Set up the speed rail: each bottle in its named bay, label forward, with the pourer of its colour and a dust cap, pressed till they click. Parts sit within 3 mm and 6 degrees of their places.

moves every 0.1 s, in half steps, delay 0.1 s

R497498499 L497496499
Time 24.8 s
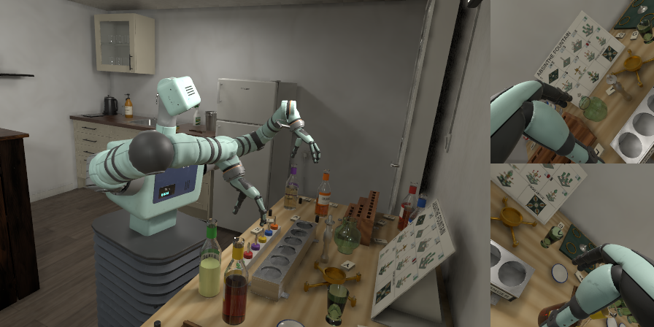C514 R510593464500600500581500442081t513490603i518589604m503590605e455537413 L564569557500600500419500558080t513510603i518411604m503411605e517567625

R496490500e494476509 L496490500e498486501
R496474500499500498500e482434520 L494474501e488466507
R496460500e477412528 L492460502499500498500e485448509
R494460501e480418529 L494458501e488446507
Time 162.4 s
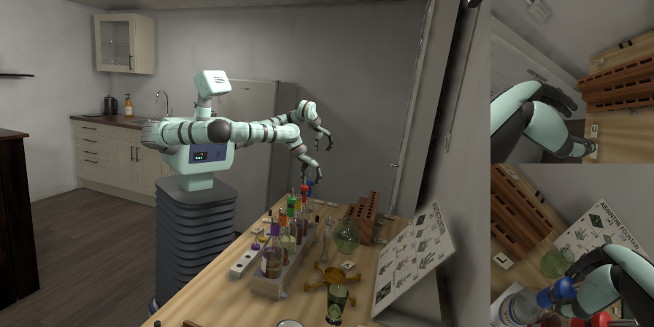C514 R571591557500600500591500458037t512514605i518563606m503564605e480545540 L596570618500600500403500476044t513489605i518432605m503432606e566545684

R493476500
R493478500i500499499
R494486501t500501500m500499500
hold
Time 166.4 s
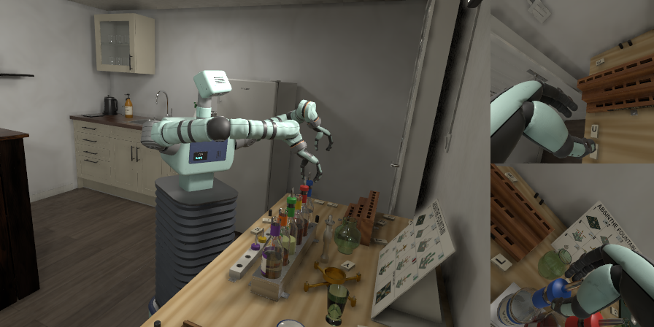C514 R571588557500600500591500458032t513517604i518561605m503562605e479542539 L596570618500600500403500476044t513489605i518432605m503432606e566545684

hold
R497484499t499494500i500507500m500506500
R496468500t499492500i500509500m500508500
R493448500500502500500i500507500
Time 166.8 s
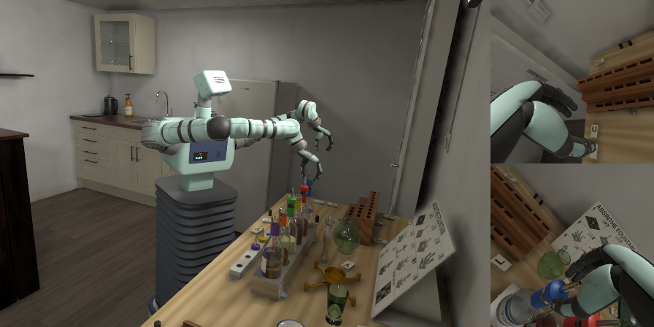C514 R571584557500600500591500458043t512512604i518567605m503567605e479541540 L596570618500600500403500476044t513489605i518432605m503432606e566545684

R488436500t500496500e497478507
R476442498499504498500
R460462496500506500500
R442486497500506500500
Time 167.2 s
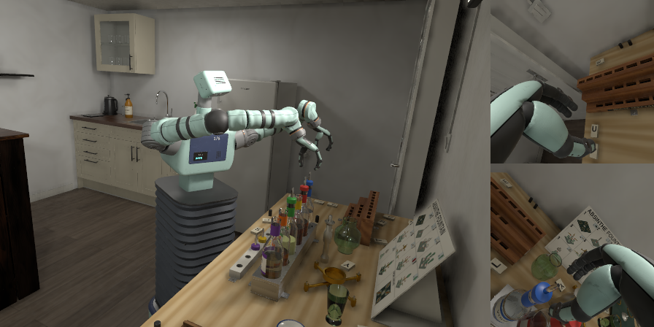C514 R565574556500600499589499455047t512510604i518569605m503569605e476534537 L596570618500600500403500476044t513489605i518432605m503432606e566546684

R433510501500508500500
R433542505501510502500
R440568508501510502500
R451584511501510502500
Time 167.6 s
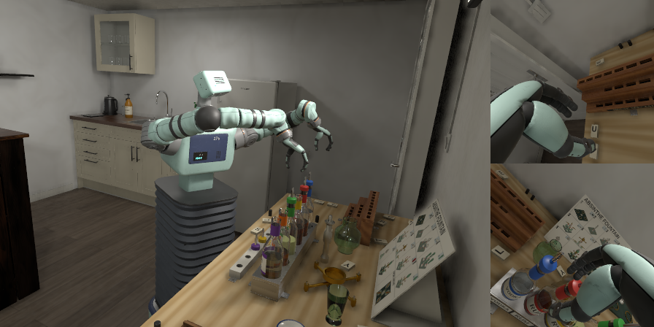C514 R553583557501600500586499450047t512510604i518569605m503569605e469534528 L596570618500600500403500476044t513489605i518432605m503432606e566546684

R461592512500510500500
R467596511500510500500e508546490
R469598511501510502500e514556496
R473598514501510502500e515554502
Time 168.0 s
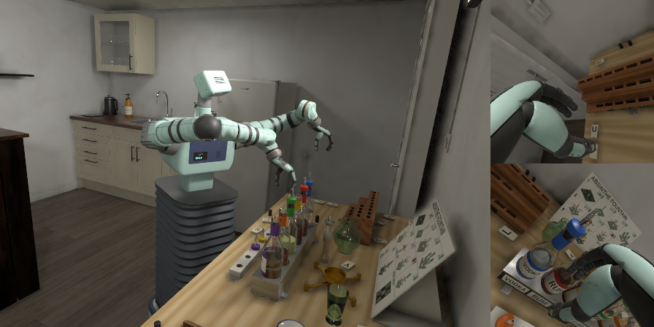C514 R546604560500600500582500443047t512510604i518569605m503569605e471543525 L596570618500600500403500476044t513489605i518432605m503432606e566545684

R478596513500510500500e516554507
R482588513500508500500e517550513
R486578511500508500500e516542516
R490556506500506500500
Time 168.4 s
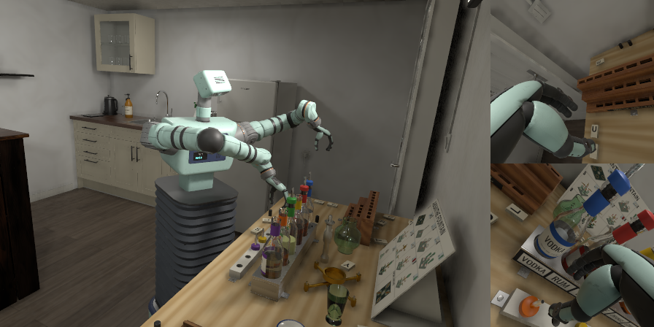C514 R542624562500600500578500438047t512510604i518569605m503569605e474553527 L596570618500600500403500476044t513489605i518432605m503432606e566545684

R490534503500504500500
R494514501
hold
hold
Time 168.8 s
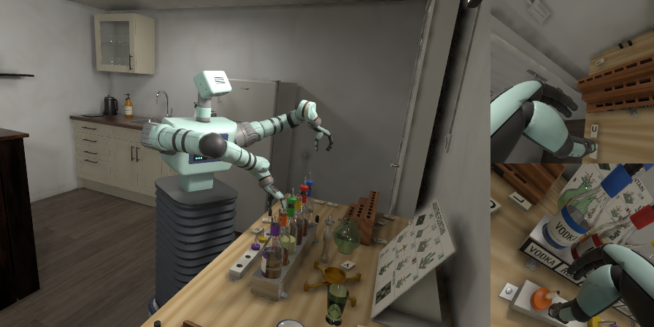C514 R542630563500600500577500436047t512510604i518569605m503569605e475556528 L596570618500600500403500476044t513489605i518432605m503432606e566546684

hold
R497508502
R497520502e506506510
R496534500e508506514
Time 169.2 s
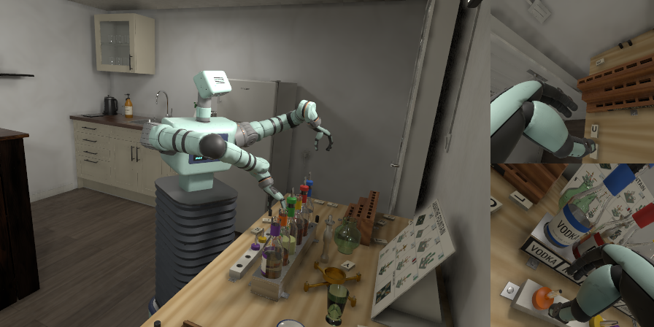C514 R541632563500600500577500436047t512510604i518569605m503569605e475557529 L596570618500600500403500476044t513489605i518432605m503432606e566546684

R496544500
R497544502
R498536501t500504500i500497500m500497500
R497528499t500506500i500495500m500495500
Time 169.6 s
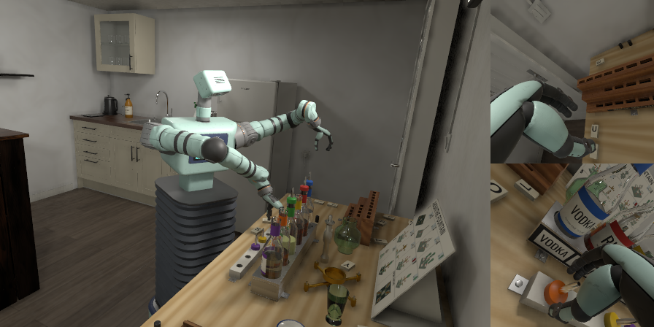C514 R541642563500600500577500436046t512510604i518568605m503569605e477562531 L596570618500600500403500476044t513489605i518432605m503432606e566545684

R497518499i500495500m500495500
R497510502t500505500i500495500m500495500
Rt500504500i500495500m500495500
Rt500504500i500494500m500495500
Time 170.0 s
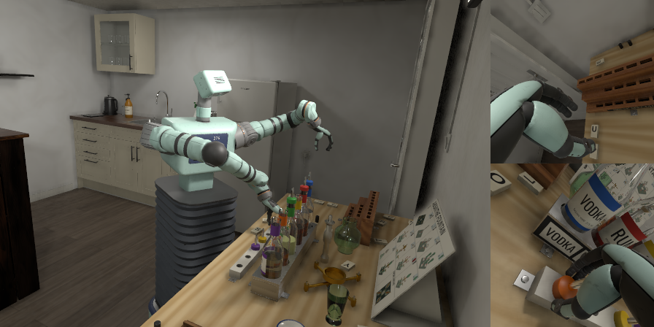C514 R541645563500600500577500436033t513517604i517562605m503562605e477564532 L596570618500600500403500476044t513489605i518432605m503432606e566545684

Rt500504500i500494500m500495500
R497496499t500504500i500494500m500495500
Rt500501500i500498500m500499500
Rt501512498i500493498m500497499
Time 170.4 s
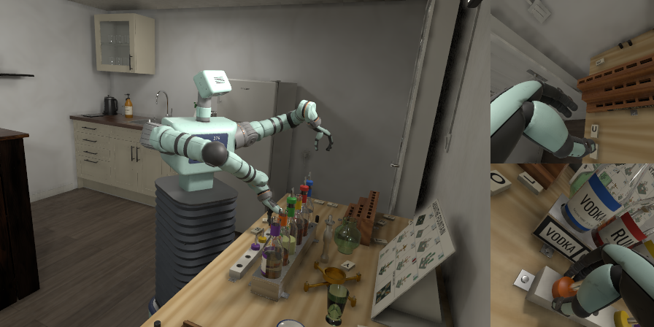C514 R541645563500600500577500436028t513517605i518558606m503558606e477564532 L596570618500600500403500476044t513489605i518432605m503432606e566545684

Rt502523493i500486495m500494497
R498494501t503531489i499481493m501491496
R498484501t503529489
R497472499t503529489i499480493m501489497
